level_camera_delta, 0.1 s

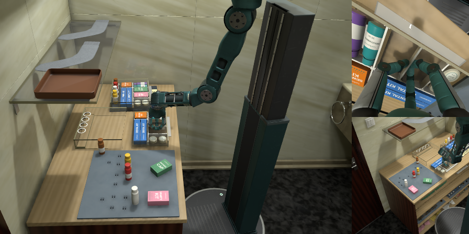R -66 984 1319, -1 100 6, 7 6 -100, 1, tips 0 -12 152, 6 4 152, -6 4 151. Base. Camera 1014, 2 57 82, 100 -4 0

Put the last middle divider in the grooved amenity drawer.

R500500500500500500501t500499500i501500500m499500500 B500500500
